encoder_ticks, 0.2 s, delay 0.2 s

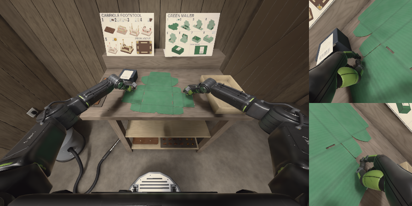R joints 69 42 -81 74 58 -45 31, 634 -253 865, 3 1 -100, 99 17 3, 0, tips 33 78 94, 28 111 122, 6 40 64, -10 38 59, -22 38 54. L joints 66 28 -71 62 51 -51 27, 671 182 865, 3 0 -100, -98 18 -3, 0, tips 33 -78 94, 28 -111 121, 5 -40 64, -10 -37 59, -22 -38 54. Torso joints 442. Base. Head 0 49. Camera 98 -1 1408, 66 0 -75, 0 -100 0
2830,2531,1121,2885,2703,1539,2401,0,33,78,94,28,111,122,6,40,64,-10,38,59,-22,38,54,2793,2364,1243,2750,2628,1473,2360,0,33,-78,94,28,-111,121,5,-40,64,-10,-37,59,-22,-38,54,442,0,0,2048,2047,2603

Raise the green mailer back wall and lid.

2842,2535,1095,2925,2687,1518,2447,0,33,78,94,30,112,118,5,40,64,-10,38,59,-22,37,54,2787,2415,1220,2851,2612,1445,2421,0,33,-79,94,30,-109,120,5,-40,64,-10,-37,58,-21,-37,55,442,0,0,2048,2048,2601
